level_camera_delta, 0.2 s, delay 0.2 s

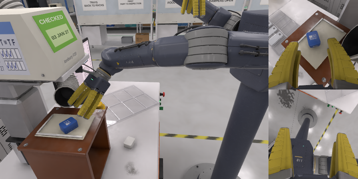R 257 104 828, 0 100 0, -13 0 99, 110. L -231 379 510, -59 64 -48, -63 1 78, 75. Camera 691, -2 50 86, 100 4 0

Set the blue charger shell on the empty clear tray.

R500500500 L469525473500502501499
